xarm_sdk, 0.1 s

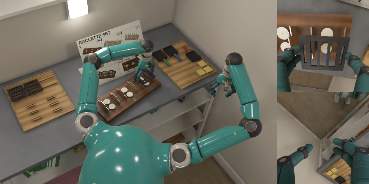R 468 -333 254, 1 0 -100, -14 99 0, 46, tips 0 -32 145, 12 31 146, -12 31 147. L 576 103 103, 0 0 -100, 87 -49 0, 98, tips 0 59 146, 12 -56 147, -12 -56 147. Base. Camera -629 -235 1431, 62 19 -76, 34 -94 4
right.set_servo_cartesian([468.0, -333.3, 253.7, 179.8, 0.3, -171.7])
right.set_gripper_position(312)
right.move_thumb(0.0, -32.1, 145.2)
right.move_index(11.5, 31.0, 146.3)
right.move_middle(-11.5, 31.4, 146.7)
left.set_servo_cartesian([575.9, 102.7, 103.2, 179.8, -0.1, 61.0])
left.set_gripper_position(662)
left.move_thumb(0.0, 59.3, 146.0)
left.move_index(11.5, -56.0, 146.7)
left.move_middle(-11.5, -56.0, 146.7)
base.move(0.0, 0.0, 0.0)

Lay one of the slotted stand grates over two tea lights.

right.set_servo_cartesian([467.7, -333.1, 253.9, 179.8, 0.3, -171.7])
right.set_gripper_position(314)
right.move_thumb(0.0, -31.8, 145.3)
right.move_index(11.5, 31.1, 146.3)
right.move_middle(-11.5, 31.0, 146.6)
left.set_servo_cartesian([576.1, 102.6, 100.2, 179.5, -0.1, 60.8])
left.set_gripper_position(561)
left.move_thumb(0.0, 37.4, 146.4)
left.move_index(11.5, -38.7, 147.1)
left.move_middle(-11.5, -39.7, 147.0)
base.move(0.1, 0.1, 0.0)
